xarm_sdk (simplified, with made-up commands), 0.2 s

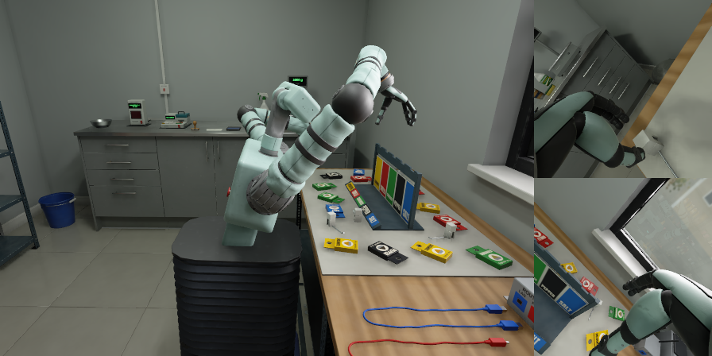R 485 -28 380, 0 0 -100, 100 0 0, 81, tips 13 -10 103, 18 89 104, 3 90 105. L 294 618 88, 0 -1 -100, -25 -97 1, 39, tips 13 -13 105, 18 -65 105, 4 -65 105. Base. Camera 105 -1025 538, -2 94 -33, 100 2 0
right.set_servo_cartesian([485.3, -28.3, 379.8, 179.9, -0.1, 89.9])
right.set_gripper_position(850)
right.move_thumb(12.6, -10.3, 103.3)
right.move_index(17.8, 89.0, 104.3)
right.move_middle(3.4, 89.6, 105.3)
left.set_servo_cartesian([293.6, 618.2, 88.5, 179.7, 0.0, -14.4])
left.set_gripper_position(409)
left.move_thumb(12.7, -13.4, 104.5)
left.move_index(17.7, -64.8, 105.4)
left.move_middle(3.6, -64.7, 105.1)
base.move(0.0, 0.0, 0.0)

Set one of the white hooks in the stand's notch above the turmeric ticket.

right.set_servo_cartesian([485.1, -28.5, 379.9, 179.9, -0.1, 89.9])
left.set_servo_cartesian([292.7, 619.0, 86.3, 179.8, 0.2, -14.1])
left.set_gripper_position(411)
left.move_thumb(12.9, -13.1, 104.4)
left.move_index(17.7, -64.7, 105.2)
left.move_middle(3.5, -64.7, 105.2)
